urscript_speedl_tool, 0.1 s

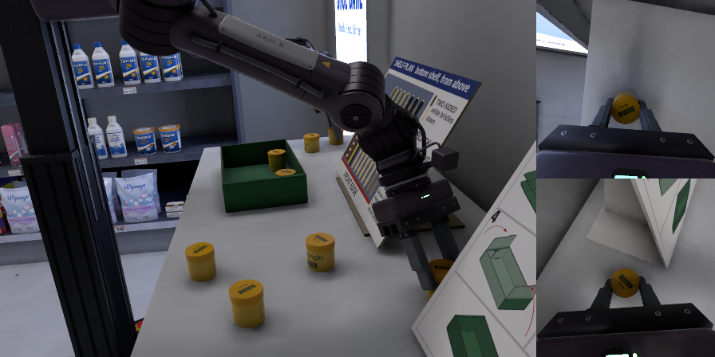R 207 354 537, 25 86 -44, -86 -1 -51, 44. L 175 355 1328, 21 98 2, 9 0 -100, 44. Base. Camera 389, -3 34 94, 100 8 0

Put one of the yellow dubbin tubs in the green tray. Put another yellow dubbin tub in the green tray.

speedl(in_tool([0.035, -0.003, -0.061, 0.00, 0.00, 0.00]), a=5) # right
rq_move(175) # right
speedl(in_tool([0.007, -0.001, -0.054, 0.00, 0.00, 0.00]), a=5) # left
rq_move(175) # left
set_base([0.000, 0.000, 0.00])
